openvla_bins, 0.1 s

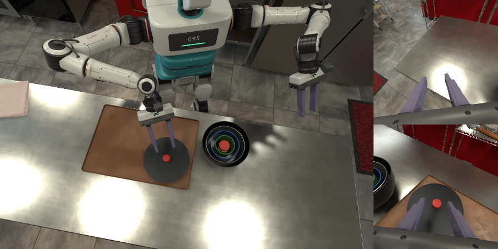R -88 88 843, 19 89 42, -95 27 -14, 58. L 478 -54 829, 27 83 48, -90 40 -19, 46. Camera 1883, 3 -37 -93

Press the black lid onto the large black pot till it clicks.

127 128 128 128 128 128 116 128 128 128 128 128 128 92
